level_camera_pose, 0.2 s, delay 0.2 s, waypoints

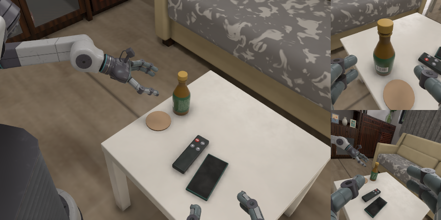R 88 488 228, -1 7 100, 94 -33 3, 61, tips 0 -40 145, 12 38 146, -12 38 146. L -39 724 779, 86 51 8, 9 0 -100, 83, tips 0 51 146, 12 -50 147, -12 -49 147. Camera 1327, 0 74 67, 100 0 0
R522622307499507600594467503061t500500500i500500500m500500500 L490681445586551508509500400083t500500500i500500500m500500500

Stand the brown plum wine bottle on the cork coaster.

Rt500499499 L493700445598519506506500400084
